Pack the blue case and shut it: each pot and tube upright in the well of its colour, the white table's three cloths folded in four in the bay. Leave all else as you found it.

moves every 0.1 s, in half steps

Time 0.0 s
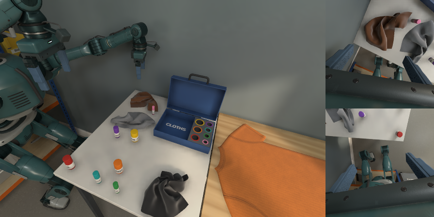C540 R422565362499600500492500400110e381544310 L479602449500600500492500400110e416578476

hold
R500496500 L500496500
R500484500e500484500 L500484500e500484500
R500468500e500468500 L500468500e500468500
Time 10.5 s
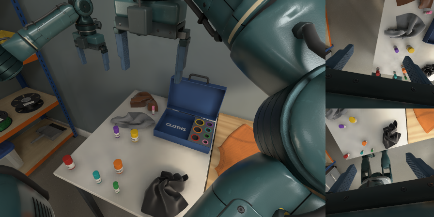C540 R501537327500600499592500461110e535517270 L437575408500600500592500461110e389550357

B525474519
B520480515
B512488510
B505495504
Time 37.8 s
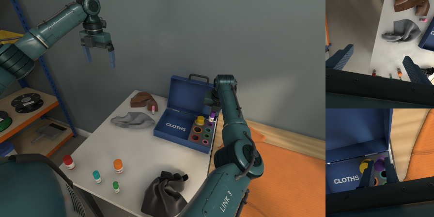C540 R571621392513594532593499464021e551578302 L440575412500600500594500465110e396550360

R499510498
R499510498500500503500
R500510497
R500510497
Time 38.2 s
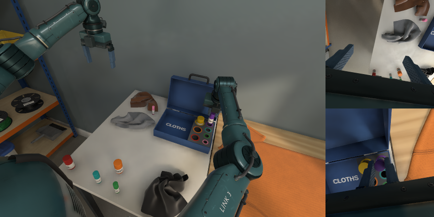C540 R571623392511594532593501464021e551579302 L440575412500600500594500465110e396550360

R499510498
R500512500
R500512500
R500510500
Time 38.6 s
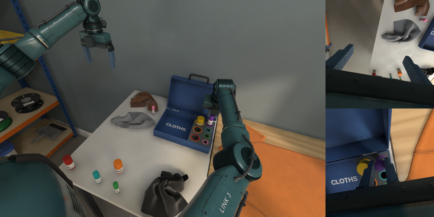C540 R571625392511594531593501464021e551581301 L440575412500600500594500465110e396550360

R500510500
R500510500
R500510500
R500510500
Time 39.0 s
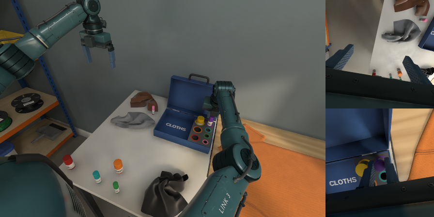C540 R571627392512594532593501464021e551582301 L440575412500600500594500465110e396550360

R500512500
R500512500
R500510500
R500510500
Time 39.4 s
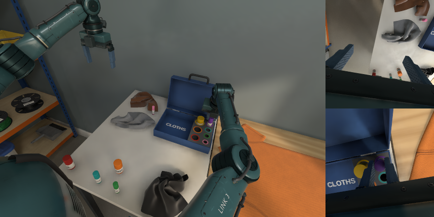C540 R571630392512594532593501464021e551583301 L440575412500600500594500465110e396550360

R500510500
R500512500
R500510500
R500510500
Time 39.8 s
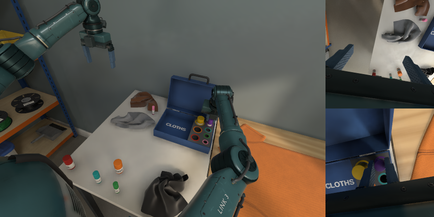C540 R571632392512594532593501464021e551584301 L440575412500600500594500465110e396550360

R500512500e502498499
R500500500
hold
hold
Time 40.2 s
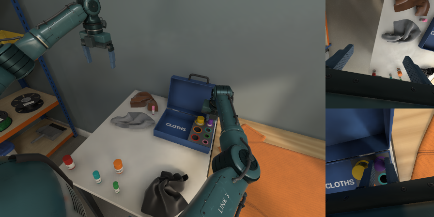C540 R571632392512594532593501464021e551583301 L440575413500600500594500465110e396550360

hold
hold
hold
R500500500500500500515
R500500500500500500510
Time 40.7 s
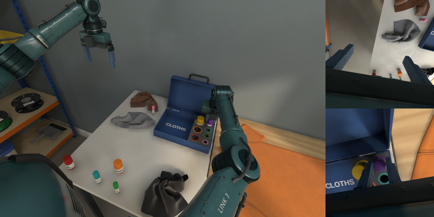C540 R571632392512594532593501464031e551583301 L440575412500600500594500465110e396550360

hold
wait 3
R500492500
R500480500
R499460498
